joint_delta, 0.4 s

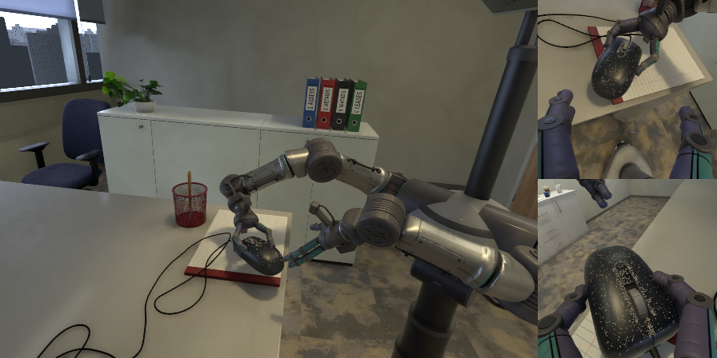R joints 122 17 -29 63 -101 97 143, 433 -238 81, 28 89 -36, 96 -29 1, 55, tips 0 -37 96, 8 25 96, -8 32 97. L joints 102 3 99 63 114 56 -95, 398 -137 135, 12 -76 -63, -91 -34 24, 83, tips 0 50 96, 8 -49 97, -8 -49 97. Torso joints 401. Camera 776 201 469, -59 -71 -38, -78 62 6

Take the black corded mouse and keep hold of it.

R506511515499478499501485t500528496i500480495m500480498 L405458577431497411222500
